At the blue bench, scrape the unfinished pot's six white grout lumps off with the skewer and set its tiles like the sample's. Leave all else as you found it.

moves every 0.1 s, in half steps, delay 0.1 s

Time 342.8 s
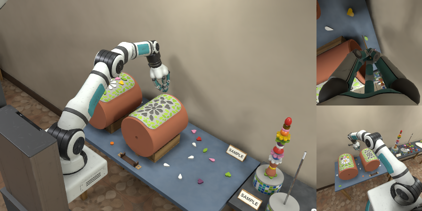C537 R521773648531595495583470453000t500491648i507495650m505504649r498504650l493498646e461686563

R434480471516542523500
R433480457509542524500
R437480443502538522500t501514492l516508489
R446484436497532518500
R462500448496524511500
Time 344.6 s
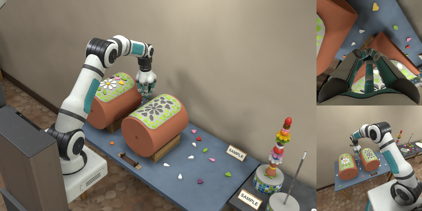C537 R499773633507600494557491418000t500491648i507495650m506504649r498504650l493498647e456668552

R498514501
R500508503
R499500508
R500498518t501515491i481508489r504479489
R500498531
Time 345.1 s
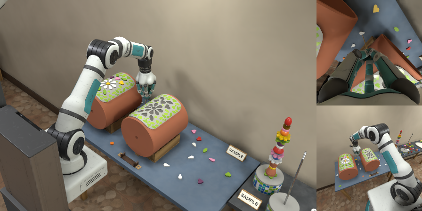C537 R499776635507600494557491418000t500491648i507495650m506504649r498504650l493498647e456670554

R501498536
R500498537
R501498536
R501498533
R502496524
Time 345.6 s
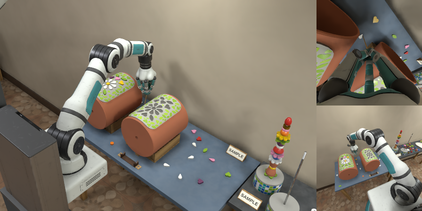C537 R499776645507600494557491418000t500491648i507495651m506504649r498504650l493498647e457678560

R500498513
R500496500
R501496492
R500494487
R500496487
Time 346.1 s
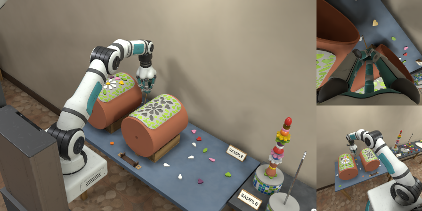C537 R499776647507600494557491418000t500491648i507495651m506504649r498504650l493498647e457681562

R499496490
hold
hold
hold
hold
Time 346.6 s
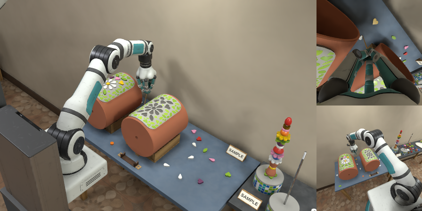C537 R499775646507600494557491418000t500491648i507495651m506504649r498504650l493498647e457680561

R500492497
R499486496501502502500
R497480487504510502500
R494478474507522499500
R489478462514536498500
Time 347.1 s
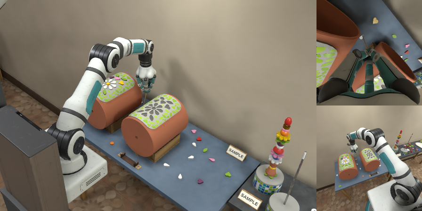C537 R499773645506600495552493415000t500491648i507495651m506504649r498504650l493498647e457678559

R484482456520548499500
R484484453524552501500
R483488454524550501500
R488502463518538503500
R492516478513524503500
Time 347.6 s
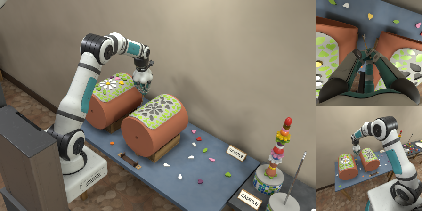C537 R495769634508599512512511401000t500491648i507495651m506504649r498504650l493498647e452660546

R498520488506512501500t501515490m491483488
R499514496t501515491i482508489
R500506497
hold
hold
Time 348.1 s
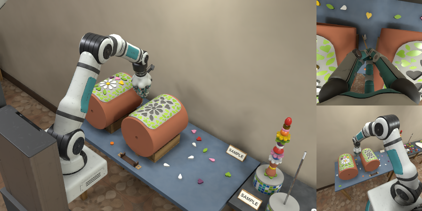C537 R494773633508599515504514401000t500491648i507495651m506504649r498504650l493498647e452659544

hold
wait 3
R500490497
R500482497500498500500
R499476493493482498500
R499476490485466497500
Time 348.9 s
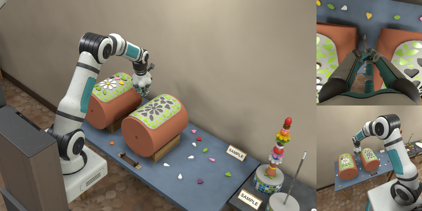C537 R494771632508599514507514401000t500491648i507495651m506504649r498504650l493498647e452658543

R499488490483464496500
R499504490485470497500
R499514490490482498500
R499514496t501515491m492483489
R499510496t501515491
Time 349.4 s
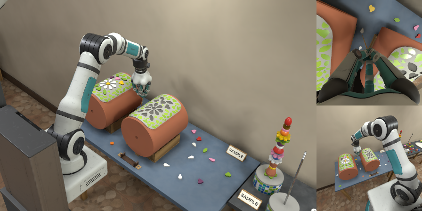C537 R494771630508600504531501405000t500491648i507495651m506504649r498504650l493498647e452660545

R500502497t501515491
Rt501515491
Rt501516491
Rt501515491
Rt501516491
Rt501515491
Rt501515491i482509489
Rt501515491
Rt501516491
R500500497t501515491
R500506497t501515491m491483489
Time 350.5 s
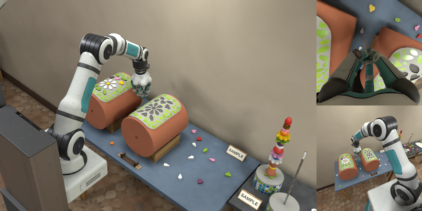C537 R494772630508600504531501405000t500491648i507495651m506504649r498504650l493498647e452660546

R499512498t501515491
R499514498t501515491
R500512500t501516490
R501508502t502516490
R504502507t502516490
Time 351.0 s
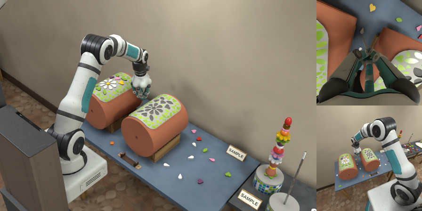C537 R494775630508600504531501405000t500491648i507495651m506504650r498504650l493498647e452661547

R510498518t502515490
R513498528t502515491m490483488
R514498532t502515491
R513498534t502515491
R514496532t502516491
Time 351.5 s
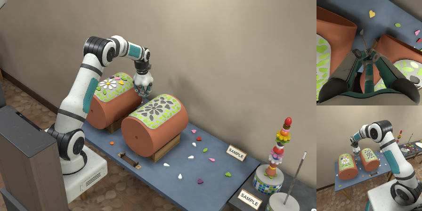C537 R496776637508600504531501405000t500491648i507495651m506504649r498505650l493498647e454666551

R513498531t502516491
R511498522t502516491
R506498513t502516490
R501496502t502516490
R498496491t502516490
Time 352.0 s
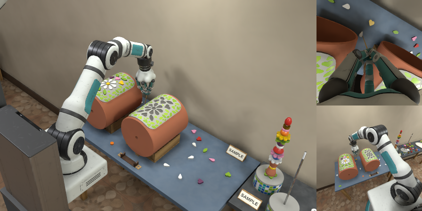C537 R499776644508600504531501405000t500491648i507495651m506504649r498504650l493498647e456672556

R497494487t502516490i483509489
R497494487t502515491
Rt502516490
Rt502515490
Rt502516490
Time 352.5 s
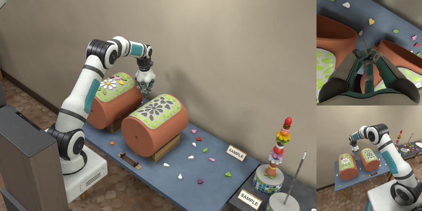C537 R498775642509600505531502405000t500491648i507495651m506504649r498505650l493498647e455670554

Rt502515491
Rt502516491
Rt501515490m490482487r510484489
Rt501516490
Rt501516490i483508489
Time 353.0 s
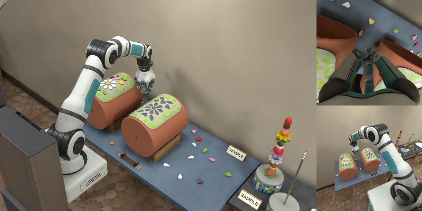C537 R498775642508600504531502405000t500491648i508495651m506504649r498505650l493498647e455670555

Rt502515491r509482489l513505491
Rt502514492m489482487r508481489l513504491
R499492496t502514492i483508490
R499486496t502514492m488482487r507480489
R496486495t502515491
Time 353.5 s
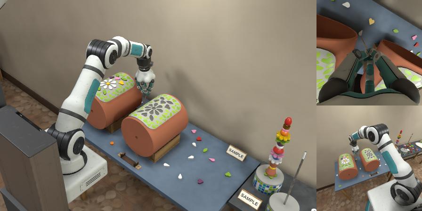C537 R498775642508600504531501405000t500492647i508495650m507504650r500506650l494499646e455670554

R493492495t502515491r506480489l514504491
R491496492t502515491m485486488
R488496492t502515491i483510490
R489496493t502515491
R492500494t502515491r506480489
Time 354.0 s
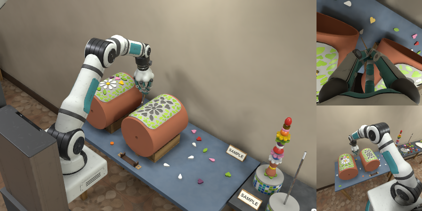C537 R496773641508600504531502405000t500492647i508495651m507504650r500505649l494499646e454668553

R498506494t502515491i482508489r506479489
R499510496t503515491i482507489
R500510497t503515491r505479489
R500506497t503515491
R503502500t503515491
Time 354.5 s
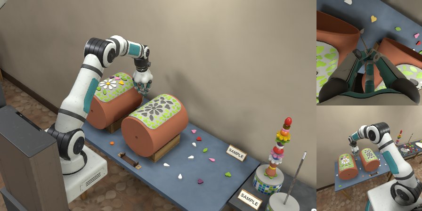C537 R495775641508600504531501405000t500492647i508496651m506504650r500506650l494499646e454668553

R505498506t503514491
R513498518t503514491m486485487r505478488l515504490
R517498527t503514491
R520498530t503514491l515505490
R520496530t503514492m486485488
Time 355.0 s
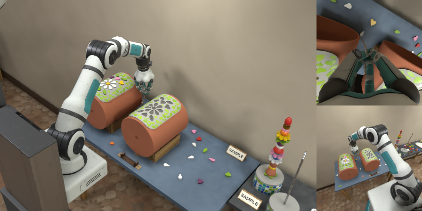C537 R498776645508600504531501405000t500492647i508496650m506504649r499505650l494499646e455672556

R520498530t503514492
R519498529t503514492i483508490m487484488
R514498520t503514492r505477488
R508496509t503514492i483507490l515506490
R503496500t503514492
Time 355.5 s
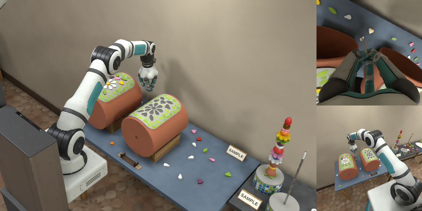C537 R502776653508600504531501405000t500492647i508496651m506504649r499505650l494499646e458681561

R496496493t503514492
R495496488t503514491
R494494490t503514491r504477488l515507489
R496496493t503514491
Rt503514491i482506490m488484488
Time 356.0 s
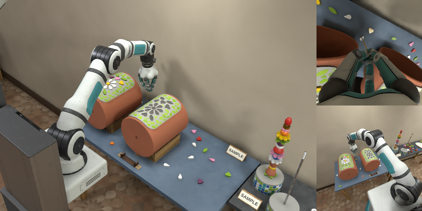C537 R502775652508600504531501405000t500492647i508496651m506504649r499505650l494499646e458680561

Rt503514491i482507489l515504490
Rt503514491r503477488l515505490
Rt503515491l515504490
Rt503515492i483508490r503478489
Rt503515492l515505490
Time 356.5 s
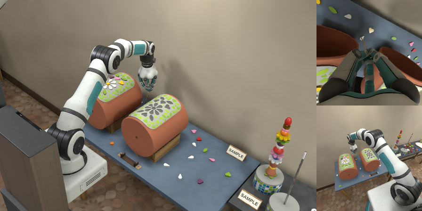C537 R502775652508600504531502405000t500491647i508495651m506503649r499504649l494498646e458680560

Rt503515491
Rt503516491i481508489m488486489
R500494497t503516491
R501492494t503516491i481507489
R498492488t503516491
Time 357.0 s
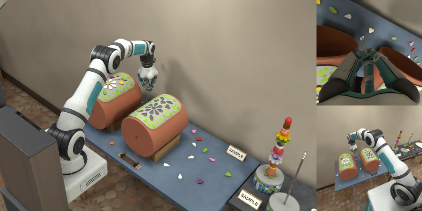C537 R502775652508600504531501405000t500491648i508495651m506503649r499505649l494498646e458680560

R496494483t503516490
R495494475t503516491i482507489m488485489
R496496470t503516491l515506490
R495498473t503516490r502479490l515504490
R495498478t503516490l515506490
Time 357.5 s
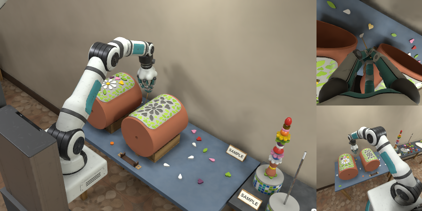C537 R501774647508600504531502405000t500491648i508495651m506504649r499505649l494498646e457675557

R498504488t503516490l515504490
R501510494t503515490
R500512497t503515490l515504490
R499506498t503515490m489484488l515506489
R503500503t503515491l515506490
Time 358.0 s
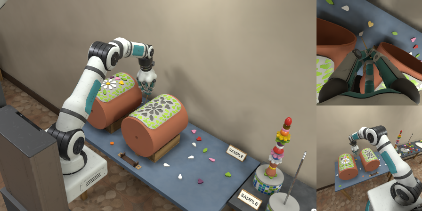C537 R500777645508600504531501405000t500491647i508495651m506504650r499505649l494498646e457673556

R508498509t503515491l515505490
R515498521t503515491l515506490
R521498532t503516491
R525498539t503516491
R525498539t503516491
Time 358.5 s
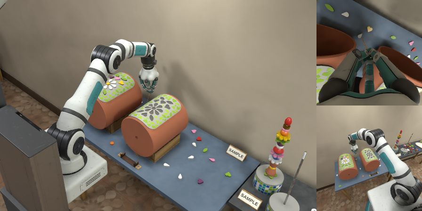C537 R504777651508600504531501405000t500491648i507495651m506503649r499505649l494498646e458679560

R517498527t503516491i482508489
R510498512t503516491l515505490
R503496500t503516490i483508490
R498496494t503516490m490484488l514506490
R495494491t503516490l515505490
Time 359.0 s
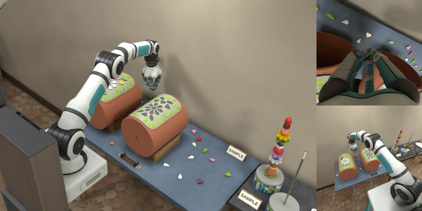C537 R507777656508600504531501405000t500491648i508495651m506504649r499505649l494498646e461688564

R495494488t503516490i481508488
R497496490t503516490i483508490
Rt503516490l515504490
Rt503516490i482508489
Rt503516490i483508490m490484489
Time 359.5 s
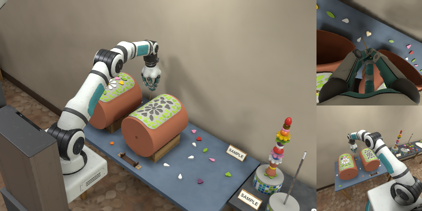C537 R506776655508600504531501405000t500491648i508495651m506504649r499505649l494498646e460685563

Rt503516490i481509488r502480490
Rt503516490i483508490
Rt503516490
Rt503516490i482509489
Rt503516490
R500492497t503516490
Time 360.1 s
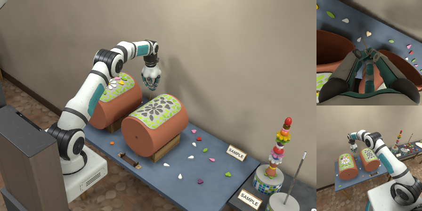C537 R506776655508600504531501405000t500491648i508494651m506503649r499504649l494498646e460685563

R499488496t503516490i483509489
R495488494t503516490r501481491
R490494488t503516490i482509489m490484489
R483496483t503516490
R479496478t503516490
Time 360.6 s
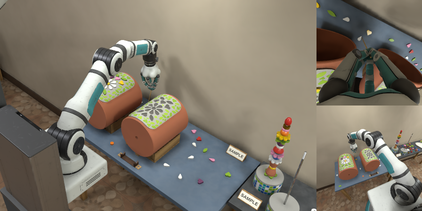C537 R505775653508600504531501405000t500491648i508494651m507503649r499504649l494498646e459683562

R478496477t503516490l514506490
R478498477t502516490l515505490
R482498481t502516490l515504490
R488498486t502516490
R494504492t502516490
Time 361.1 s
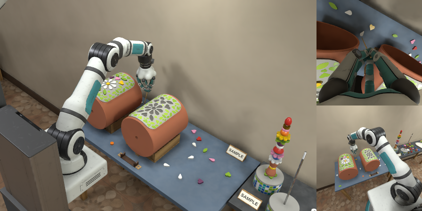C537 R499775649509600505531502405000t500491648i508494651m507503649r500504649l494498646e456676558

R498512494t502516490
R500510497t502516490
R502506499t502516490m491484488
R504500502t502516490i481510488
R508500509t502516490i482509489
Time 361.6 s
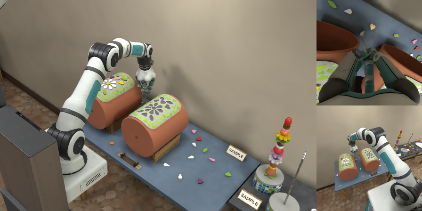C537 R499777648508600504531502405000t500491648i508494651m507503649r500504649l494498646e456676558

R516500523t502516490m491484489
R523498533t503516490m485487488r501480490
R525498539t503516490
R524498538t503516490
R517498527t503516490
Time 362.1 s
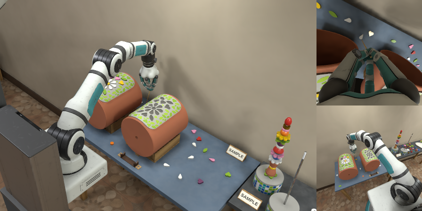C537 R504777657508600504531501405000t500491648i508495651m507503649r500504649l494498646e459685563

R510496512t503516490
R503496500t503516490
R498496494t503516490
R494496490t503516490
R493494488t503516490m486486488
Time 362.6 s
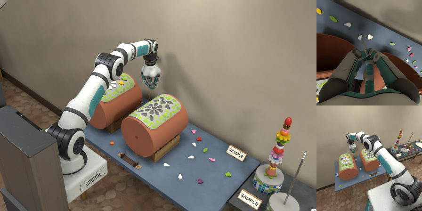C537 R505777659508600504531501405000t500491648i508495651m507503649r499504649l494498646e460691565

Rt503516490
Rt503516490
Rt503516490
Rt503516491m487486489
Rt503516491r501481491
Rt503516491
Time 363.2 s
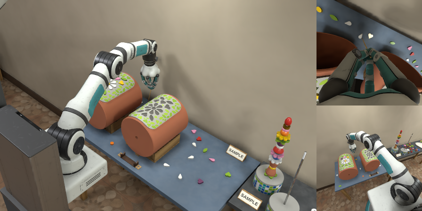C537 R505777658508600504531501405000t500491648i508495651m506503649r499504649l494498646e460689565

Rt503516490
Rt503516490m487485488
Rt503516490
R500490497t503516490
R499484496t503516490m488485488
